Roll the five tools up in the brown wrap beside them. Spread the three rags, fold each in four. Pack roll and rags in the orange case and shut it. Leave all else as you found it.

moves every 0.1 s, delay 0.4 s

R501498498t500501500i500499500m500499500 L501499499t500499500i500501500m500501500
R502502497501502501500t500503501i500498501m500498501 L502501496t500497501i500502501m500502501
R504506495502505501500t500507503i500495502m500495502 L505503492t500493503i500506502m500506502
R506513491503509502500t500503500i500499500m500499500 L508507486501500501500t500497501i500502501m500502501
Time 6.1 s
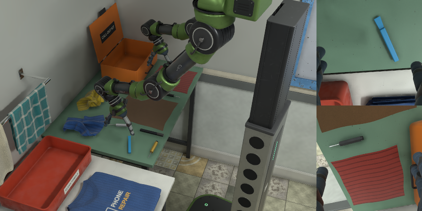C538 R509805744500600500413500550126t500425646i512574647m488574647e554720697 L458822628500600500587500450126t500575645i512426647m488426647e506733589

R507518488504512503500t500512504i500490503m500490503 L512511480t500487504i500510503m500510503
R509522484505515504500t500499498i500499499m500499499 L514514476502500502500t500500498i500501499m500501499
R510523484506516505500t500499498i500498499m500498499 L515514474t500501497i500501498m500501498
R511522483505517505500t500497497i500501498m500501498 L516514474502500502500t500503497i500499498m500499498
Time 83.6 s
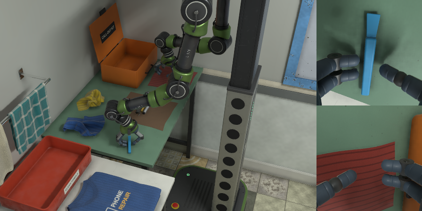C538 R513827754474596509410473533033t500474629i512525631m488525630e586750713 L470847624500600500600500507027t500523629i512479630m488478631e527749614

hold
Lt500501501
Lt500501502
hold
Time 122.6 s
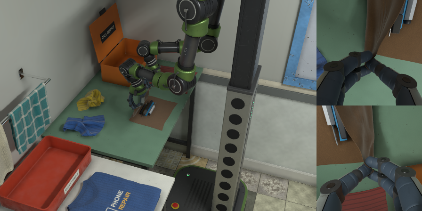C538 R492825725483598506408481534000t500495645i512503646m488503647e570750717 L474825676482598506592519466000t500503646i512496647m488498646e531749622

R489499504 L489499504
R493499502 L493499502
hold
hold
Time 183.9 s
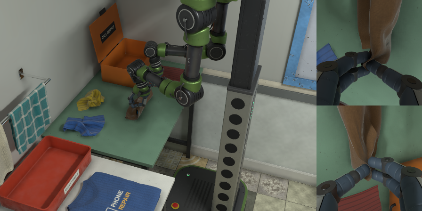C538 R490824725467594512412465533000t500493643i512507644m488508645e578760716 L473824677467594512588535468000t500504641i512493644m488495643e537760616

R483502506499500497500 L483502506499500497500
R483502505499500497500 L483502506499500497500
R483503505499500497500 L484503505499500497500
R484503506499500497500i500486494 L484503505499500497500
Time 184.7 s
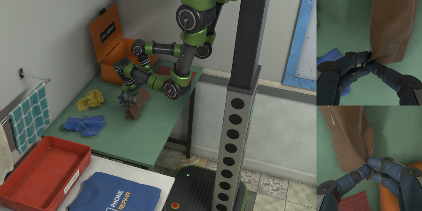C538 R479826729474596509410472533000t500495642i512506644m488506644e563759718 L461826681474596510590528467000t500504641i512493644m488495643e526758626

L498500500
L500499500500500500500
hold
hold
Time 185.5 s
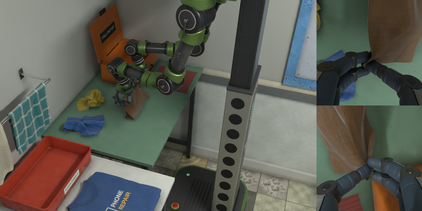C538 R473827731477597509409476534000t500495642i512506644m488506644e555757720 L456827683477597508591524467000t500504641i512493644m488495643e519756631

R495507502499500497500 L496507501499500497500
R495508502499500497500 L495508502499500497500
R494508502499500497500 L494509502499500497500
R495509502499500497500 L495509501499500497500
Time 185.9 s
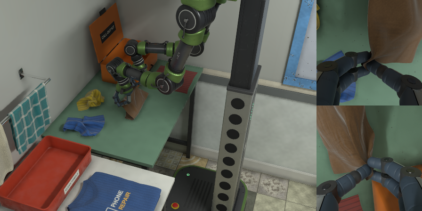C538 R473828731478597508409477534000t500495642i512506644m488506644e554757720 L455828684478597508591523467000t500504641i512493644m488495643e518755631

R494508502499500497500 L495508501499500497500
R495509502499500497500 L497509501499500497500
R496509501 L497509502499500497500
R497510501499500498500 L498510501t500485492
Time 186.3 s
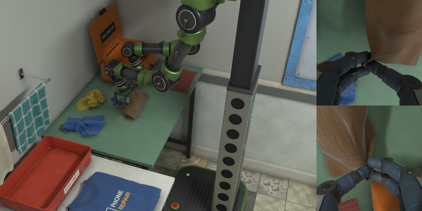C538 R471831732482598507408481534000t500495642i512506644m488506644e549755721 L453831684482598507592519466000t500504641i512493644m488495643e514754634

R498509501499500498500 L498509501499500498500
R498510501499500498500 L498510500499500498500
R499510500500500498500 L498510500499500498500
R498511500500500498500 L499511500500500498500m500513494
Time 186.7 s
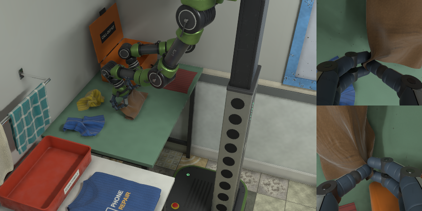C538 R469835733485599505407484534000t500495642i512506644m488506644e543753722 L452835685486599505593515466000t500503641i512493644m488495643e510751637

R498510500499500498500 L499510500500500498500
R499508500499500498500 L499508500
R500506500 L499505500
hold
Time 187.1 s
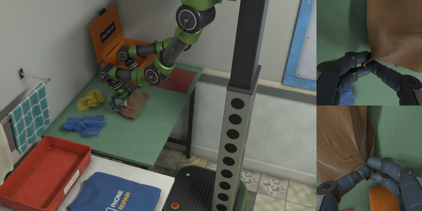C538 R468839733488599505407487534000t500495642i512506644m488506644e539751723 L451839685488599504593513466000t500503641i512493644m488495643e506749640

R501501500
hold
hold
Rt500517491i500487494 L501500500
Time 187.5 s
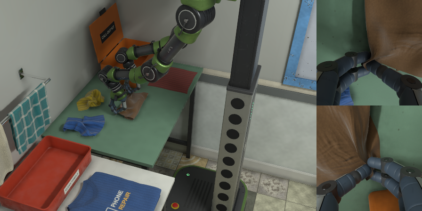C538 R467842734490599504407489534000t500495642i512506644m488506644e534748724 L450842685490599504593511466000t500503641i512493644m488495644e502746642

Rt500509495i500493496m500493496 Lt500493496i500508496m500506497
Rt500494501i500506501m500506501 Lt500508502i500495500m500493501
Rt500483503i500515502m500515502 Lt500518504i500486502m500484503
Rt500481504i500516503m500516503 Lt500520505i500484502m500483503
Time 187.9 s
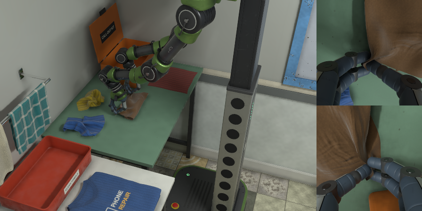C538 R467842734490599504407489534000t500495642i512506644m488506644e534748724 L450842685490599504593511466000t500503641i512493644m488495644e502746642

Rt500487503i500511502m500511502 Lt500514503i500489502
Rt500495501 L501499499t500505501m500495501
Ri500501500
hold
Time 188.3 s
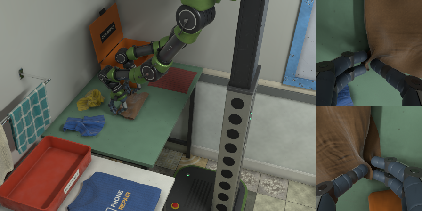C538 R467842734490599504407489534019t500482644i512518646m488517646e534748724 L450842686490599504593511466018t500518645i512483646m488483646e502746643

hold
hold
R501497499i500501500m500501500 L501497499t500501500i500499500m500499500
R502494499t500498500i500503500m500502500 L502494499t500502500i500498500m500498500
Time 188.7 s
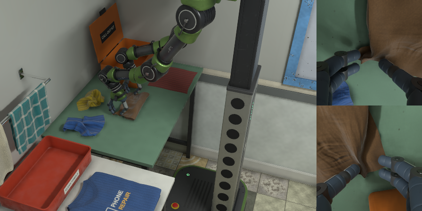C538 R467842734490599504407489534028t500477645i512522647m488522647e534748724 L450842685490599504593511466028t500523646i512478647m488478647e502746643

R502491499501500501500m500502500 L502491499i500498500
R503489499501500502500t500497500i500503500m500503500 L502489499500500501500t500503500i500497500m500497500
R503488499501500503500 L502488499
R503488499t500497500i500503500m500504500 L503488499500500502500t500503500i500497500m500497500
R504488499501500502500 L503488499i500497500m500497500
R504488499501500502500t500496500i500503500m500504500 L504489498501500502500t500503500i500497500m500497500
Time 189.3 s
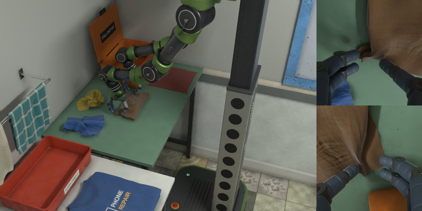C538 R467840734490599504407489534031t500475645i512524647m488523647e535749724 L450840685490599504593511466031t500525646i512477647m488477647e503747642

R506490498t500496500i500504500m500504500 L505489497t500504500i500496500m500496500
R507492498500500502500t500496500 L508492496501500502500
R510494497t500495500i500506500m500505500 L509494496t500506500i500494500m500494500
R512495497501500502500i500504500m500503500 L511495495501500502500t500503500i500497500m500497500
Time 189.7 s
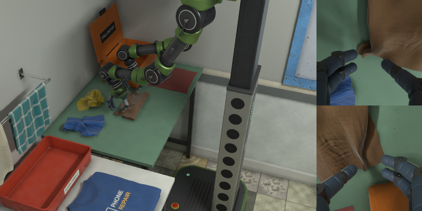C538 R468836733487599505407486534038t500472645i512527647m488527647e540751723 L451837685488599504593513466037t500528646i512473647m488473647e506749640

R512496497t500493500i500507500m500507500 L511495495t500507500i500493500m500493500
R512496497t500497500i500503500m500504500 L512496494500500502500t500503500i500497500m500497500
R512496497500500501500t500493500i500507500m500508500 L511496495t500508500i500492500m500492500
R512496496500500501500t500497500i500504500m500504500 L512497494500500502500t500503500i500496500m500496500
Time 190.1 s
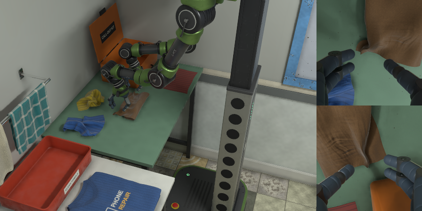C538 R470833733484599505408484534049t500467645i512532647m488532647e547754722 L453833684486599505593515466048t500533646i512468647m488468647e511752636

R513497496500500502500t500492500i500508500m500508500 L511497494501500502500t500508500i500492500m500491500
R513496497t500496500i500504500m500503500 L512497494t500503500i500496500m500496500
R513496497501500501500t500492500i500508500m500508500 L512496494501500501500t500508500i500492500m500492500
R512496497501500501500t500496500i500504500m500504500 L511496495501500502500t500504500i500496500m500496500
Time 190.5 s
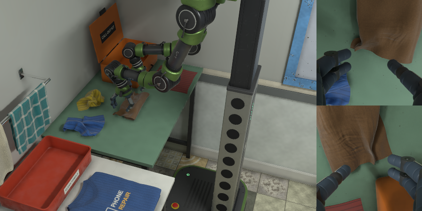C538 R474832732483598506408482534059t500462645i512537647m488537647e551755721 L456832682484599506592517466058t500538646i512463647m488463647e515754633

R510498497t500494500i500507500m500507500 L510497495t500507500i500493500m500494500
R508498498500500501500 L507498496
Lm500497499
R503499499 L502499499
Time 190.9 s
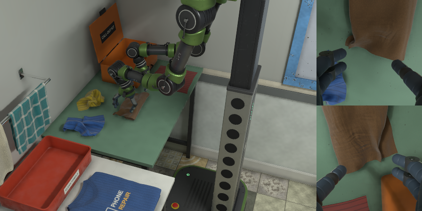C538 R479831730481598507408480534075t500453646i512545647m488545647e558758719 L461831680482598507592519466074t500546646i512455647m488455647e521757629

hold
Lm500499500
hold
Rt500501500i500498500m500499500 L501500500m500501500
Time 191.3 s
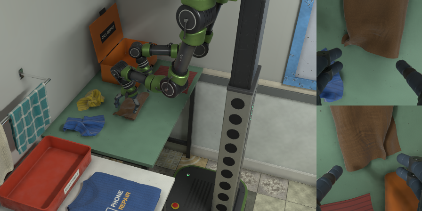C538 R481830730481598507408479534084t500449646i512550647m488550647e560758719 L463830679481598507592521466084t500551646i512450647m488451647e523757627

R502501499500500499500t500504500i500497500m500498500 L502502500500500499500t500497500i500502500m500504500
R502504498500500498500t500503500 L504504500499500498500t500498500m500503500
R504508497499500496500t500503500i500497500m500496500 L505507499499500496500t500495500i500504500m500504500
R505510496498500495500t500507500i500495500m500496500 L507509499498500495500t500487499i500510500m500510500
R506511496498500495500t500503500i500498500m500498500 L507511499498500495500t500498500i500501500m500502500
R505511496498500495500t500503500i500495500m500496500 L507511500498500495500t500492499i500507499m500507500
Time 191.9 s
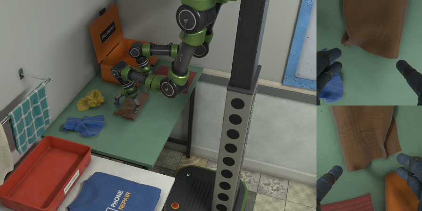C538 R481831730481598507408480534082t500450646i512549647m488550647e560758719 L463831679481598507592520466084t500551646i512450647m488451646e523757627

R504510497498500496500 L506510500498500495500t500504500i500499500m500497500
R503509497498500496500i500499500m500500499 L506509500499500495500i500499500
R503508498499500497500t500507499i500496499m500496499 L505508499499500496500
R502507499499500497500t500501500i500499500m500498500 L503507499m500499500
